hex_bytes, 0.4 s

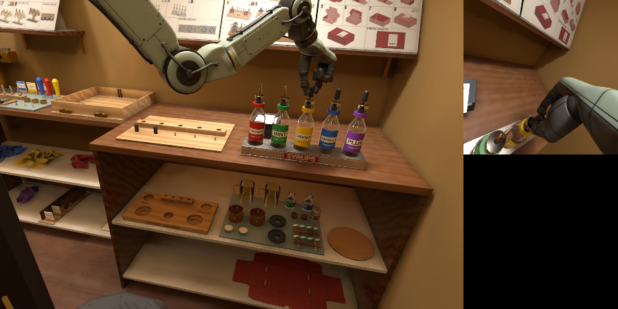R 273 185 874, 5 100 3, 88 -6 47, 10, tips 20 36 148, 21 77 151, 8 52 84, -13 49 77. Base. Camera 439, 2 45 89, 100 -4 0

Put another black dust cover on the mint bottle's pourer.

7FF8047C3800800800E468007E28007F48207FD8017F6834800803811800800800
